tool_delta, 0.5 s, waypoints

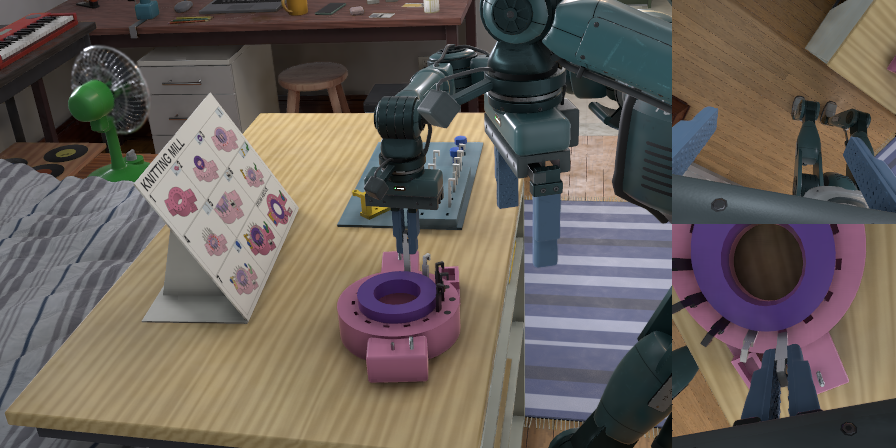R 43 692 1245, -1 100 -2, -95 -1 30, 8. L 138 413 766, 0 100 0, -11 0 99, 110. Base. Camera 800, -5 46 89, 100 10 0

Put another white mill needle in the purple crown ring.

R501499505500500500497 L500500500 B500500500
